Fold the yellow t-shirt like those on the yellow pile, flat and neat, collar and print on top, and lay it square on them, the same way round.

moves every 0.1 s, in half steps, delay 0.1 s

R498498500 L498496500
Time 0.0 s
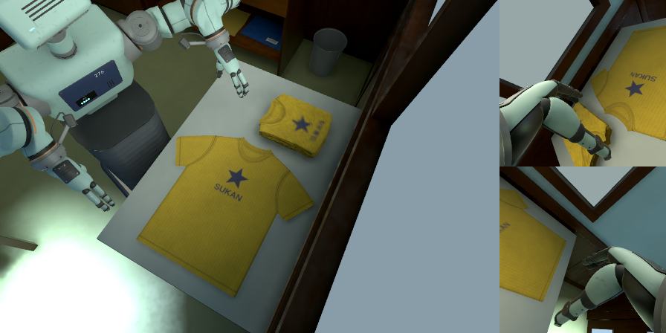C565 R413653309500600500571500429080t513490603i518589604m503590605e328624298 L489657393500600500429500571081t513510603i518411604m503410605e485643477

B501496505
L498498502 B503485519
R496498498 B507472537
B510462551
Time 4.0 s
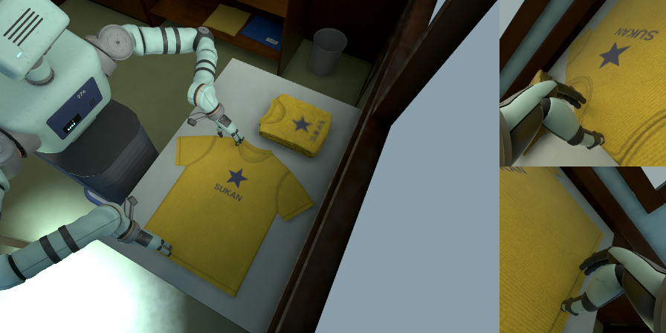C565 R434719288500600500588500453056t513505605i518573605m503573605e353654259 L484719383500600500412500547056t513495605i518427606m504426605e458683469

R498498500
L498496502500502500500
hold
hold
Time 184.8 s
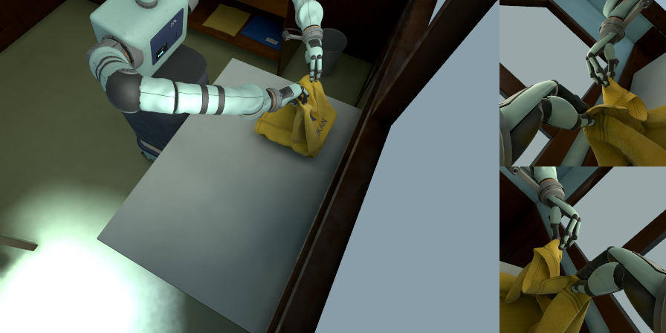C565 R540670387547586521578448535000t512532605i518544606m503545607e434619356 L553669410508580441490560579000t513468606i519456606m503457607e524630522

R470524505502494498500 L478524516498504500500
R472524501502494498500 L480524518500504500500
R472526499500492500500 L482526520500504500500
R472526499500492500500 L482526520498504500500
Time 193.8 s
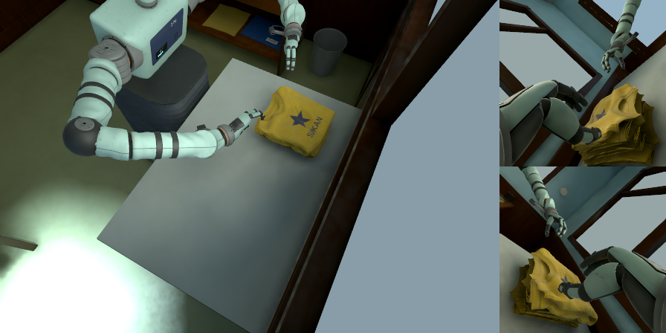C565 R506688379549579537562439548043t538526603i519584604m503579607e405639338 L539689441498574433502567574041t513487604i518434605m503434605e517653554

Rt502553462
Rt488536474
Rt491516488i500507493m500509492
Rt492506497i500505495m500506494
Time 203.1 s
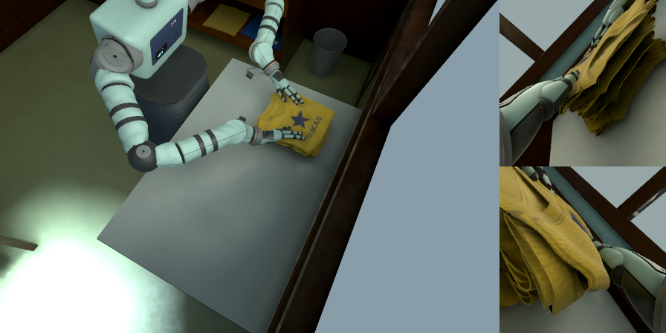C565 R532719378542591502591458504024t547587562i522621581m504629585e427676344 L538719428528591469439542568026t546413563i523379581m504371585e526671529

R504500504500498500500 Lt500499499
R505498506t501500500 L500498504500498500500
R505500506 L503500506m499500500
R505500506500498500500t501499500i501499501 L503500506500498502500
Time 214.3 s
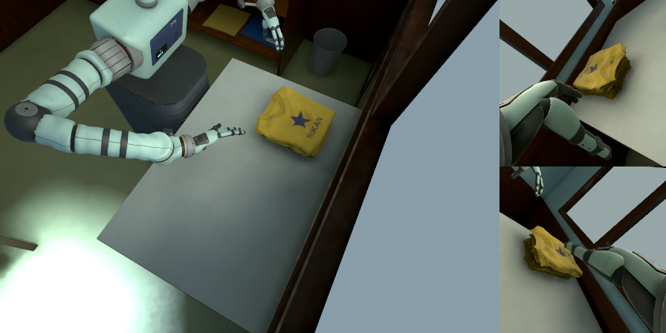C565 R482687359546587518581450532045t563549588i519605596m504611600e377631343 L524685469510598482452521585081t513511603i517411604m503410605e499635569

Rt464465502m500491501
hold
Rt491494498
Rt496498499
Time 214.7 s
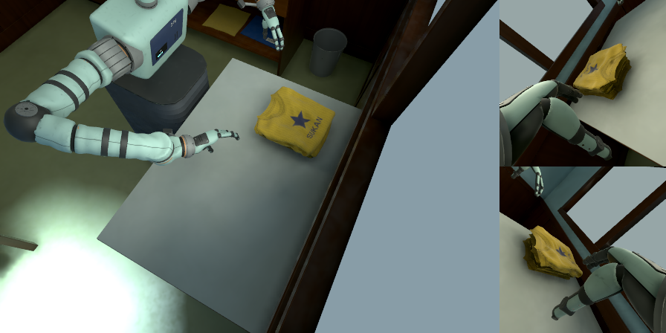C565 R482687359546587518581450532080t517492604i518589604m504590605e377631343 L524685469510598482452521585081t513511603i517411604m503410605e499635569

hold
hold
hold
hold
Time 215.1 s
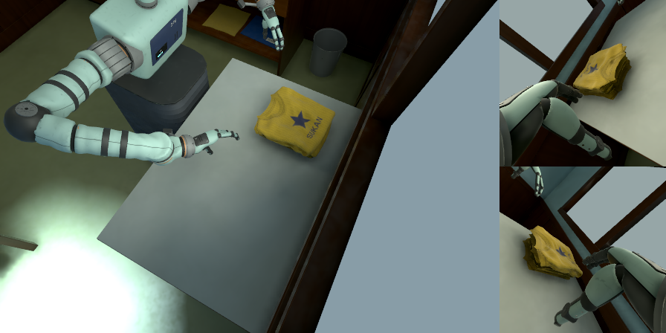C565 R482687359546587518581450532080t513490603i518589604m504590605e377631343 L524685469510598482452521585081t513511603i517411604m503410605e499635569

hold
hold
hold
hold
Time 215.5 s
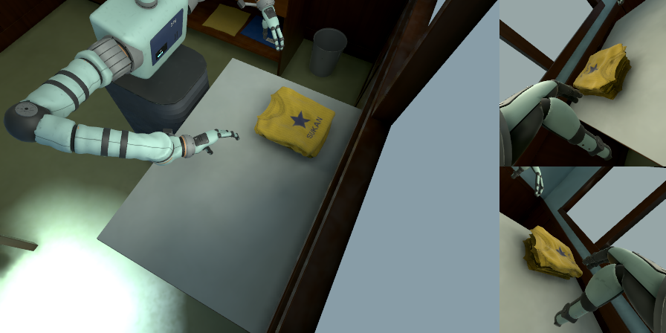C565 R482687359546587518581450532080t513490603i518589604m504590605e377631343 L524685469510598482452521585081t513511603i517411604m503410605e499635569

hold
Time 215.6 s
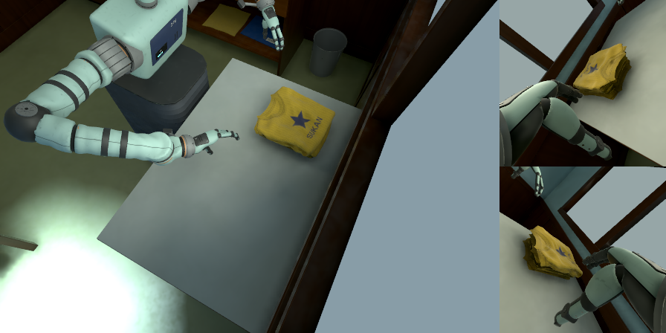C565 R482687359546587518581450532080t513490603i518589604m504590605e377631343 L524685469510598482452521585081t513511603i517411604m503410605e499635569

hold
hold
hold
hold
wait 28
done
